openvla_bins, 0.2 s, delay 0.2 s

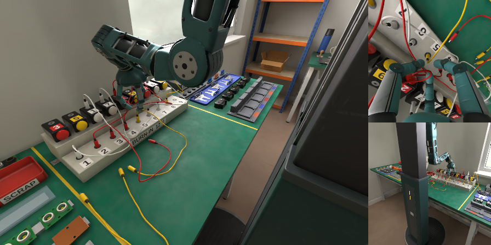R -183 -63 636, -2 82 58, -33 54 -77, 26, tips 0 -21 153, 16 10 153, -20 12 153. Base. Camera 442, 2 -82 -58

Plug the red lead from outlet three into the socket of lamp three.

136 139 120 127 148 144 0 128 140 122 111 119 118 141 120 119 128 128 128
